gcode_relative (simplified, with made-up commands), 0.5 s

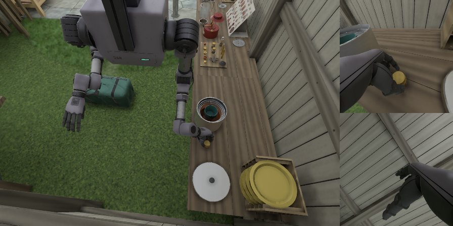R 284 -303 1094, 52 -19 -83, 84 26 47, 96, tips 15 -12 123, 26 106 124, 5 106 125, -16 106 122, -40 102 103. L 233 411 860, 31 25 -92, 70 -71 4, 28, tips 15 -17 125, 23 -75 126, 5 -43 74, -11 -40 66, -27 -38 59. Base. Camera 628 230 1867, -50 -7 -86, -11 99 -2

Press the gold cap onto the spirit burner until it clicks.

T2 G91 G1 X-0.1 Y3.4 Z15.5 A-1.2 B2.4 C-3.6 S27.8
